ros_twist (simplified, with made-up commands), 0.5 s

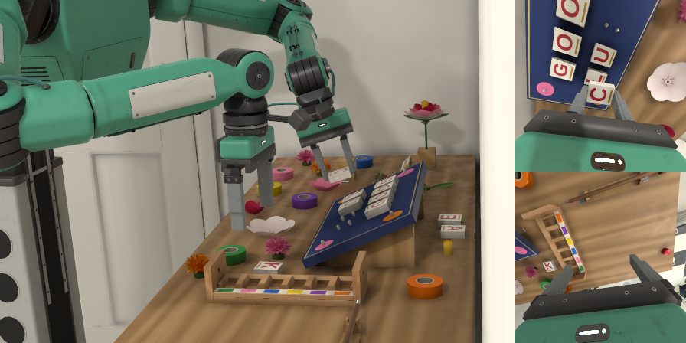R 516 -287 197, -1 -1 -100, 0 -100 1, 110. L 512 224 121, 26 3 -97, -93 -25 -26, 45. Base. Camera 972 -1443 578, -35 90 -25, 94 34 -8

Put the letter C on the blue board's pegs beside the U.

right_twist: {linear: {x: 0.000, y: -0.002, z: -0.001}, angular: {x: 0.00, y: 0.00, z: 0.00}}
right_gripper: {position: 0.110}
left_twist: {linear: {x: 0.051, y: -0.200, z: -0.045}, angular: {x: 0.12, y: -0.27, z: -0.25}}
left_gripper: {position: 0.035}
cmd_vel: {linear: {x: 0.000, y: 0.000}, angular: {z: 0.000}}
